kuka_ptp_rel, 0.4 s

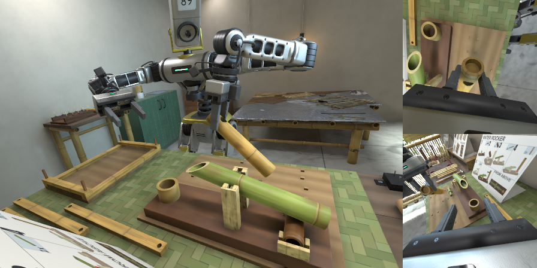R joints 84 21 -85 84 -74 29 -24, 540 115 238, 26 87 -41, 96 -29 0, 62. L joints 86 74 -75 107 99 -91 123, 415 325 193, 7 -20 -98, -100 0 -7, 39. Torso joints 391. Base. Camera 873 560 358, -79 -51 -35, -50 86 -12

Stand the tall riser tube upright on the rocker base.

R: PTP_REL {A1 0.17, A2 -0.02, A3 0.05, A4 -0.02, A5 0.06, A6 0.12, A7 0.10}
L: PTP_REL {A1 2.41, A2 -3.10, A3 2.35, A4 -6.93, A5 13.25, A6 4.31, A7 -3.55}
L: GRIP(0.4)
SET_torso({t1 -1.6})
